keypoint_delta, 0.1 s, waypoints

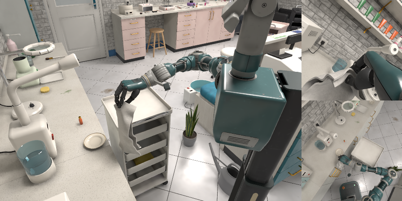R -132 491 684, -54 78 -31, -69 -62 -37, 4, tips 15 33 126, 22 53 126, 4 52 126, -13 49 122, -28 49 110. Camera 1610, -1 57 82, 100 1 0

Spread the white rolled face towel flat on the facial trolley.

R492497533492491489499495493t501519494i498489496m500496498r501498499l500500500
